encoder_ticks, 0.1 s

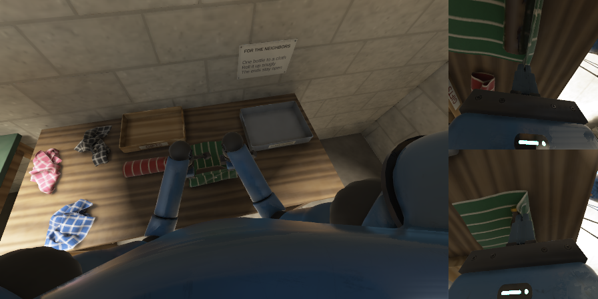R joints -19 -1 111 0 -110 -70, 401 -102 109, -1 0 -100, -100 0 1, 2. L joints -23 0 109 0 -110 113, 400 80 106, -2 0 -100, -100 1 2, 2. Torso joints 777. Base. Camera 94 -12 865, 47 -9 -88, -19 -98 0
1829,2037,3312,2052,792,1247,2,1788,2052,3290,2052,793,3328,2,777,0,0,2048

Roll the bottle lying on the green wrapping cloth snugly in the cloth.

1847,2095,3235,2061,770,1232,4,1810,2106,3216,2065,774,3311,3,777,0,0,2048
